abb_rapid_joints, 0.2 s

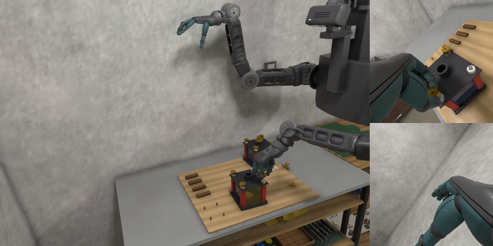R joints 88 13 -10 81 11 -94 8, 666 -286 709, 59 -6 -81, 80 -7 59, 96, tips 15 -12 123, 21 106 124, 4 106 125, -13 107 122. L joints 79 43 -92 115 45 -67 65, 523 81 164, 0 1 -100, -96 27 0, 17, tips 17 -30 124, 24 -62 125, 5 -61 125, -10 -43 56. Torso joints 358. Base. Camera 1069 879 830, -25 -88 -39, -94 31 -10
T_ROB_R: MoveAbsJ [87.9,13.5,-9.5,81.1,10.6,-94.1,7.9], vmax, fine, tool0;
T_ROB_R: g_MoveTo 96.0;
T_ROB_R: Set_thumb [14.9,-12.0,123.1];
T_ROB_R: Set_index [21.1,105.7,124.2];
T_ROB_R: Set_middle [3.9,106.3,125.3];
T_ROB_R: Set_ring [-12.6,106.7,121.6];
T_ROB_L: MoveAbsJ [78.6,42.9,-92.1,114.6,44.9,-66.5,65.1], vmax, fine, tool0;
T_ROB_L: g_MoveTo 16.5;
T_ROB_L: Set_thumb [16.9,-29.9,124.0];
T_ROB_L: Set_index [24.0,-62.2,125.3];
T_ROB_L: Set_middle [5.5,-60.5,124.8];
T_ROB_L: Set_ring [-10.1,-43.0,55.8];
Set_torso [358.4];
Set_base [0.0,0.0,0.0];

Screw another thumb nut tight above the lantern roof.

T_ROB_R: MoveAbsJ [88.0,13.4,-9.6,80.9,10.5,-94.1,7.9], vmax, fine, tool0;
T_ROB_L: MoveAbsJ [79.4,42.8,-93.9,114.3,44.6,-65.3,65.9], vmax, fine, tool0;
T_ROB_L: g_MoveTo 1.9;
T_ROB_L: Set_thumb [17.7,-45.9,118.9];
T_ROB_L: Set_index [22.2,-54.3,122.3];
T_ROB_L: Set_middle [5.4,-52.4,121.3];
T_ROB_L: Set_ring [-10.1,-43.1,55.8];
Set_base [0.1,0.0,0.0];
